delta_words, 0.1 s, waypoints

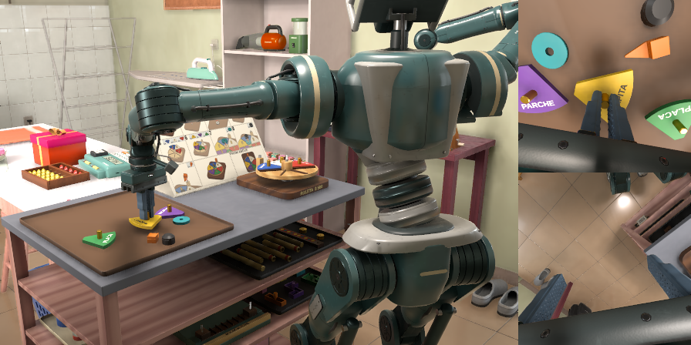R 474 281 1573, 0 100 0, -97 0 -26, 110. L -291 486 1290, 0 100 -1, -61 -1 -80, 10. Base. Camera 530, 0 28 96, 100 1 0

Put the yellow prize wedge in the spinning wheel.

R right 0 L right 101 up 42 away 92 tipaway 0 close 10 B500501500
